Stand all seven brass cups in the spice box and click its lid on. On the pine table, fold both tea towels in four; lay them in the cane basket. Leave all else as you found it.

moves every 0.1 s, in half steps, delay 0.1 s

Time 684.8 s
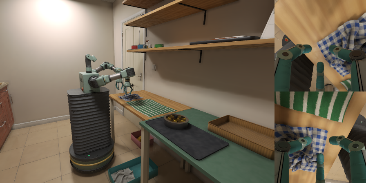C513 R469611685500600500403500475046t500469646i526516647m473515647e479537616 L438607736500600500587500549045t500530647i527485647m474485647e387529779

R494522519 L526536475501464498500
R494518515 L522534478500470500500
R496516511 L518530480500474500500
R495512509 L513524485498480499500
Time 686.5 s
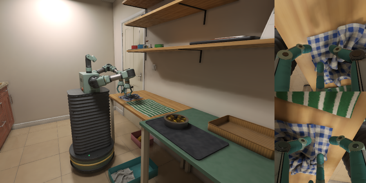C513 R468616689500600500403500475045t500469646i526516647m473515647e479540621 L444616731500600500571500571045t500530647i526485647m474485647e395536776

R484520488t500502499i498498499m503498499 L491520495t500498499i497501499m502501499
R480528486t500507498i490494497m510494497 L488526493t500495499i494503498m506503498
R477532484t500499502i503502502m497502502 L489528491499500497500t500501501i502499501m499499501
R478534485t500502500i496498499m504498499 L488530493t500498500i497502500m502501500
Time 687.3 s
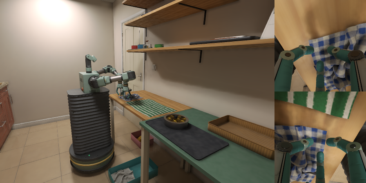C513 R464626686500600500403500475036t500473646i522513646m478513646e481547621 L441625729501600500571500571037t500527646i522487646m477487646e396542777

R517518510 L503522502
R516510509 L503514502
L502508501
hold
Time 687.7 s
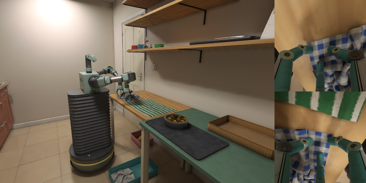C513 R467630687499600500403499475038t500473646i524513647m477514647e481549622 L442630729500600500571500571038t500527646i523487647m477486646e397545777

hold
hold
hold
R497500501 L498500499
R497502501 L498502499
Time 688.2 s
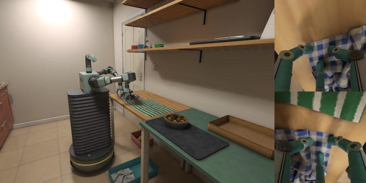C513 R467630687500600500403500475038t500473646i524513647m477514647e481549622 L442630729501600500571500571038t500527646i523487647m477486646e397545777

R497506501 L498504499
R498506499 L497504501
R498506499 L497504501
R498506499 L497506501
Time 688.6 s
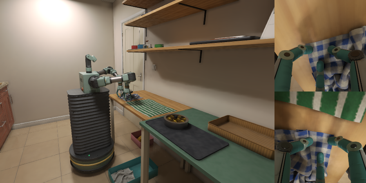C513 R467631688500600500403500475038t500473646i523513646m477514647e481550622 L442631729501600500571500571037t500527646i523487646m477486646e397545777

L498504499
hold
Li501499501
R498504499
Li501499501
hold
Lm500500501
Li502499502
hold
Rt500499501
Ri500501501
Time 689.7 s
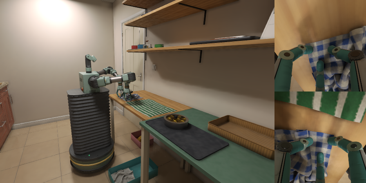C513 R467631688500600500403500475038t500473647i524514646m477514647e481550623 L442631729500600500571500571037t500527646i523487647m477487647e397546777

Rt500503500i497499500m503498500 Lt500496500i497501501m504502500
Rt500505500i496498500m504498500 Li496502500m505503500
R498504499t500505500m504497500 Lt500495500i495502500
Rt500505500i496498500m504498500 Lt500495500i495502500m505503500
Rt500505500i497498500m504498500 L498502499t500495500i496502500m505503500
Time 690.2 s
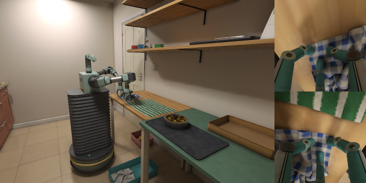C513 R467631688500600500403500475028t500479646i520512646m481511646e481550623 L442631729500600500571500571027t500522646i519489646m482490647e397546777

Rt500505500i497498500m504498500 Lt500495500i496502500
Rt500504500i497498500m504498500 L497502501t500495500i497502500m504503500
Rt500504500i497498500m504498500 Lt500495500i497502500m504503500
Rt500504500i497498500m504498500 L497504501t500495500i497502500m504502500
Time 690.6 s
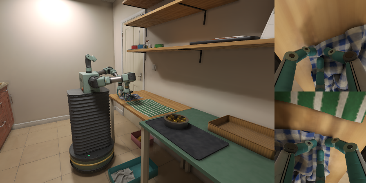C513 R467631688500600500403500475019t500484646i516510646m485509646e481550622 L442631729501600500571500571015t500516646i514492646m487493647e397546777

Rt500504500i497498500m504498500 Lt500495500i497502501m504502500
Rt500504500m504498500 Lt500495500i497502501m504502500
R498504496t500504500i497498500m504498500 Lt500496500i497502500m504502500
Rt500504500m504498500 Lt500496500i496502500m504502500
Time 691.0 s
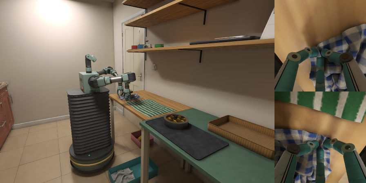C513 R467631688500600500403500475010t500489646i513508646m489507646e481550622 L442631729501600500571500571006t500510647i511494646m491495647e397546777

Rt500504500i497498500m504497500 Lt500495500i496502500m504503500
Rt500504500m504497500 Lt500494500m500501500
Rt500504500i497498500m504498500 L497504501t500498499i499501499m502501499
Rt500504500i497498500m505497500 Lt500489494i487508493m514509492
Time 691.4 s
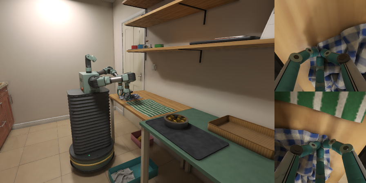C513 R467631688500600500403500474004t500493647i511507646m492505647e481550622 L442631729501600500571499571004t500508648i510494647m491494648e397545777

Rt500500499i496497500m503498500 L497504498t500481488i477514484m524515483
Rt500500499i495497500m501500500 Lt500475484i470517477m531519475
Ri495496499m500500499
R499504497t500506497i493496496m508496495 Li472516477
Rt500515492i483490488m519490487
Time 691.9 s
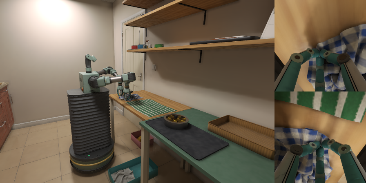C513 R467631688500600500403500475003t500491647i509506647m492504647e481550622 L442631729501600500571500571001t500507647i508495646m493495647e397546777

Rt500523486i474485479m528485478 L498504499
Rt500524485i472483477m528485477
hold
R498504496
L498502499
hold
L498504499
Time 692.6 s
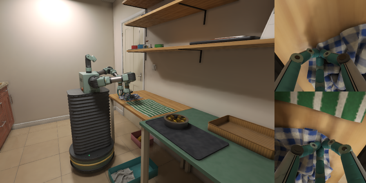C513 R467631688500600500403500475000t500493646i510507647m496502645e481550622 L442631729501600500571500571001t500507647i508495646m493495647e397545777

hold
hold
hold
R499506497
L498502499
hold
R498504496 L498504499
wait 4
L498502499
hold
hold
hold
R498498496 L498496499
R498490496 L498488499
R497478498 L498476499502500501500
R497466498 L496464500
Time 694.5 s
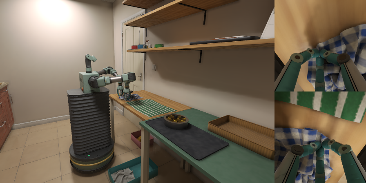C513 R467630687500600500403499475000t500493646i509507647m496502645e481549622 L442630729500600500571500571000t500507647i507496646m493495647e397545777

R497454498 L492454502
R496450495 L489448507
R494446494498500499500 L487446511
R496446495 L486446513
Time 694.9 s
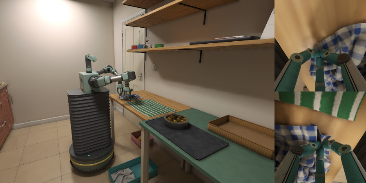C513 R467623687500600500403500475000t500493646i509507647m496502645e480544621 L441622730500600500571499571000t500507647i507496646m493495647e394539778

R494446494 L485446514499502502500
R494446494 L488446514
R494446494 L486448513
R494448494 L487450511
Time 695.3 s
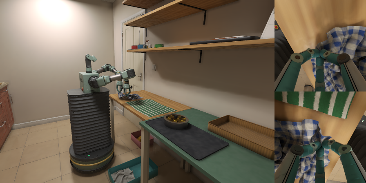C513 R466614686500600499403500475000t500493646i509507647m496502645e479538619 L439613733500600500571500570000t500507647i507496646m493495647e390534779

R496454495 L487456511
R496460495 L490460510
R498470496 L492470507
R498478496 L493476505
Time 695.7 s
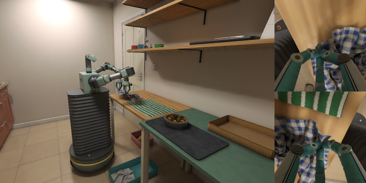C513 R466606686500600499403500474000t500493646i509507647m496502645e478534618 L437606735500600500571500570000t500507647i507496646m493495647e386530780

R498486496
L497492501
R498496499
hold
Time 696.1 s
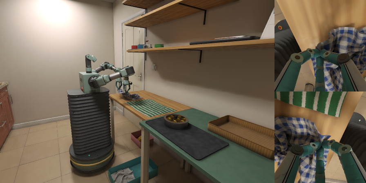C513 R465604685500600499403500475000t500493646i509507647m496502645e477533617 L437604735500600500571500570000t500507647i507496646m493495647e385529780

hold
R498496499
R497490501501500498500 L497492501501498498500
R497482501502500497500 L495482504502498497500
R495472501503500495500 L492470507503500495500
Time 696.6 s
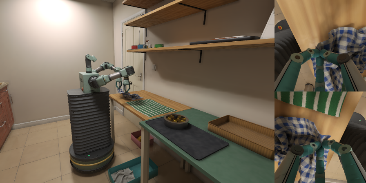C513 R466603685501600500403501474000t500493646i509507647m496502645e477532617 L437603736500600500571500570000t500507647i507496646m493495647e385528780

R495462501504500493500 L490460510504500493500
R494448503505500491500 L488450514505500491500
R494440506505500491500 L487442515506500490500
R492434507508500491500 L486436517506500490500
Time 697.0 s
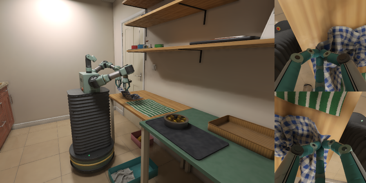C513 R465596686505600502403506475000t500493646i509507647m496502645e475528616 L435596738505600503571494570000t500507647i507496646m493495647e379524781

R492434507506500490500 L486434517506500490500
R493432505506500490500 L486432517506500490500
R493434505506500490500 L487434515506500490500
R493432508506500490500 L487434515506500490500e462462494
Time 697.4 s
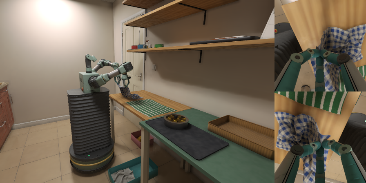C513 R464584688511599506404513475000t500493646i509507647m496502645e472521615 L433584741512599506570487570000t500507647i507496646m493495647e372518781

R492434507506500490500 L487434515506500490500e463464493
R492432507506500490500 L488432514508498491500
R492434507507500488500 L488434514508498491500
R490432506507500488500 L488432514507500488500
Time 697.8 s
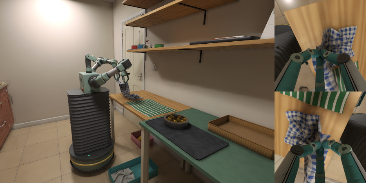C513 R463573689518598510405520476000t500493646i509507647m496502645e468514615 L432573744517598511569480570000t500507647i507496646m493495647e365511780

R490434506507500488500 L486434513507500488500
R488434505507500488500e472460496 L483434509507500488500
R485434505507500488500 L482434508507500488500
R484432504507500488500 L483432506507500488500
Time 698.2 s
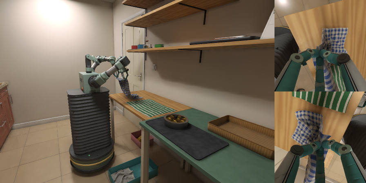C513 R462562690525596514407528477000t500493646i509506647m496502645e463507614 L430562746525596514567473569000t500507647i507496646m493495647e358507779

R482432503507500488500 L481432505507500488500
R480432502507500488500 L479432504507500488500
R478434502507500488500 L479432504509500489500
R478434502507500488500 L477432503507500488500
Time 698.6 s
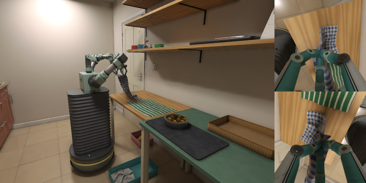C513 R459550691532593518409535478000t500493646i509506647m496502645e458501613 L427550748532593518565465567000t500507647i507495646m493495647e351503777

R478434502507500488500 L477432503507500488500
R478434499507500488500 L477434501507500488500
R477432501507500488500 L477434501509500489500
R478432499507500488500 L477434501509500489500
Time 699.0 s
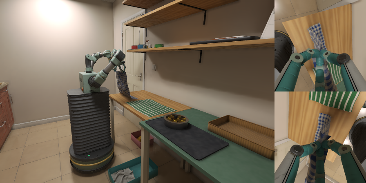C513 R456539692538590522412543480000t500493646i509506647m496502645e452495612 L423539748538590522562457566000t500507647i507495646m493495647e344499775

R478434499507500488500 L477434501507500488500
R478436499507500488500 L478434499507500488500
R478436499507500488500 L478434499507500488500
R476436498507500488500 L476434498507500488500e480492491
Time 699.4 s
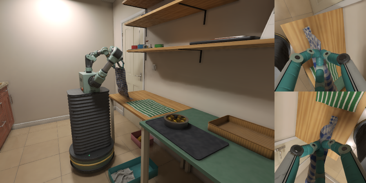C513 R452528692545586525415550481000t500493647i509506647m496502645e446490611 L419528749544586526559450564000t500507647i507495646m493495647e339497773

R475434495507500488500 L474434497507500488500e486498497
R473436494507500488500 L473436494507500488500e489500499
R473436494507500488500 L473438494507500488500e492498498
R474442492506500490500 L473442494506500490500e495498497
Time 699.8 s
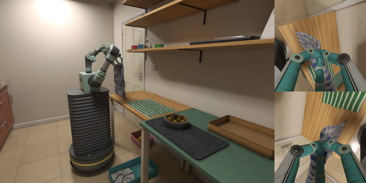C513 R448517692551581529419556483000t500493647i509506647m496502645e439485610 L415517749551581529555444562000t500507647i507495646m493495647e336496772

R476446493508500491500 L476448493508500491500e497498498
R479456493505500491500 L479456493505498491500e499498497
R482462495504500493500 L483462493504498493500e499496497
R487472495503500495500 L487470495503500495500
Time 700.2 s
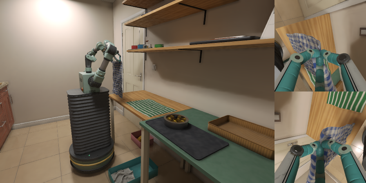C513 R444509691555578531422561485000t500493647i509506647m496502645e433482609 L412509748555578532552439560000t500507647i507495646m493495647e335496772

R489478496 L490478497
L493486496
hold
hold
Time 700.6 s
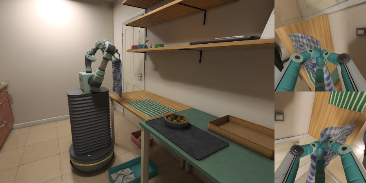C513 R443506691556577532423562486000t500493647i509506647m496502645e432481608 L411506748556577532551438559000t500507647i507495646m493495647e334495771

hold
hold
hold
hold
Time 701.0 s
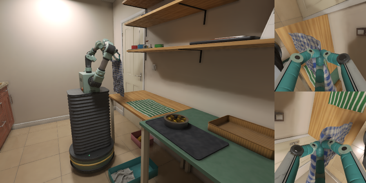C513 R443506691556577532423562486000t500493647i509506647m496502645e432481608 L411506748556577532551438559000t500507647i507495646m493495647e334495771

R499498495 L499498495
hold
hold
hold
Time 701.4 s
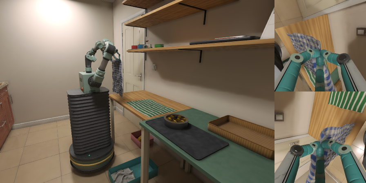C513 R443506691556577532423562486000t500493647i509506647m496502645e432481608 L411506747556577532551438559000t500507647i507495646m493495647e334495771

hold
hold
hold
hold
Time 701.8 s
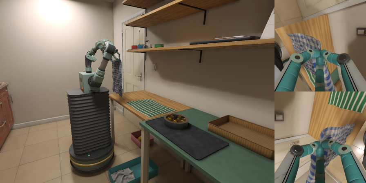C513 R443506691556577532423562486000t500493647i509506647m496502645e432481608 L411506747556577532551438559000t500507647i507495646m493495647e334495771

hold
hold
hold
hold
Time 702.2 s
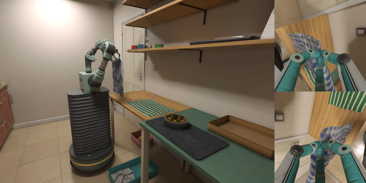C513 R443506691556577532423562486000t500493647i509506647m496502645e432481608 L411506747556577532551438559000t500507647i507495646m493495647e334495771

hold
hold
hold
hold
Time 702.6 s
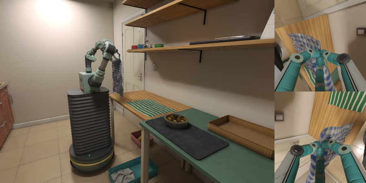C513 R443506691556577532423562486000t500493647i509506647m496502645e432481608 L411506747556577532551438559000t500507647i507495646m493495647e334495771

hold
hold
hold
hold
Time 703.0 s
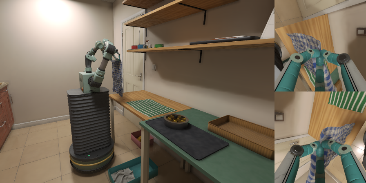C513 R443506691556577532423562486000t500493647i509506647m496502645e432481608 L411506747556577532551438559000t500507647i507495646m493495647e334495771

hold
hold
hold
hold
R499506497 L499506497
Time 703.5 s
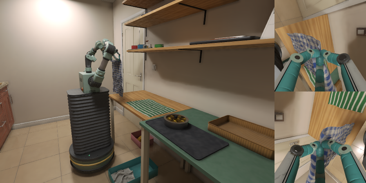C513 R443506691556577532423562486000t500493647i509506647m496502645e432481608 L411506747556577532551438559000t500507647i507495646m493495647e334495771

R499514497 L498514499
R499526497 L498526499
R501534498499500502500 L500534500499500502500
R501542498 L502542501
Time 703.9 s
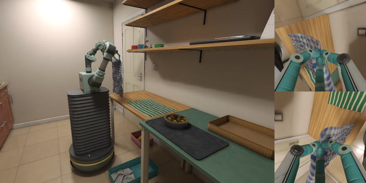C513 R443510691556577532423562486000t500493647i509506647m496502645e434482608 L411510748556577532551438559000t500507647i507495646m493495647e334497773

R504544500498500503500 L505544503
R515542506 L514540508499500502500
R527536513 L526536515498500503500
R541532521499500502500 L540532523
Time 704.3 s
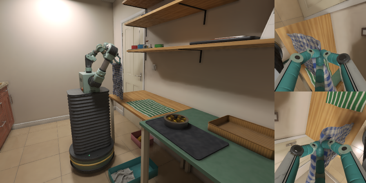C513 R446518692554578531422561485000t500493647i509506647m496502645e438485609 L413518749554578531552439560000t500507647i507495646m493495647e336500776

R550530526499500502500 L549530528
R551530527498500503500 L550528526499500502500
R546530524 L546528524
R544530523499500502500 L543530522499500502500
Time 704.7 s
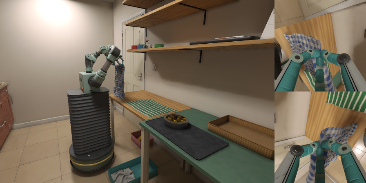C513 R454524697553579530421559484000t500493647i509506647m496502645e444488613 L422524754553579530553441561000t500507647i507495646m493495647e342503779

R541530521499500502500 L543530522499500502500
R543530522499500502500 L542532524
R543532522499500502500 L542532524499500502500
R543534522499500502500 L542532524498500503500
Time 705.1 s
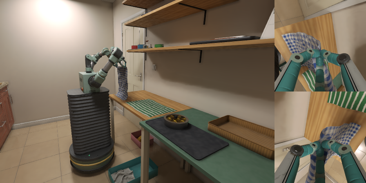C513 R462529702552580530420558484000t500493647i509506647m496502645e449492617 L429530759552580530554442561000t500507647i507495646m493495647e347507781

R541534521499500502500 L541532521
R539534520498500503500 L539534520
R539534520 L539536520499500502500
R539536520 L539536520
